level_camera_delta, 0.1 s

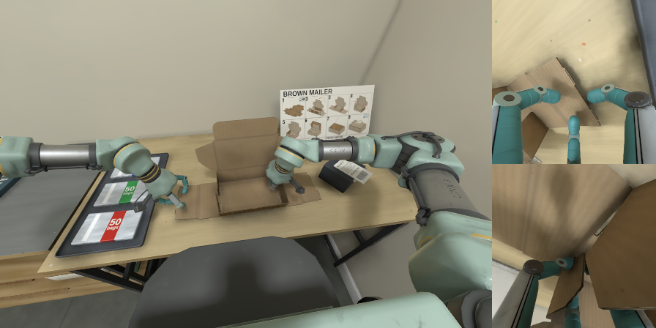R 111 518 407, -6 95 32, -98 0 -17, 2, tips 0 -10 143, 0 4 143, -13 3 146. L -232 510 317, 28 96 4, -95 28 -15, 44, tips 0 30 133, 26 -15 133, -26 -15 133. Base. Camera 532, 0 72 70, 100 0 0

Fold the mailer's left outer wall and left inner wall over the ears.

R498512497498500500498t500514492i493490494m503494498 L504516503499501508501t500499500i500500500m501500500 B500500500
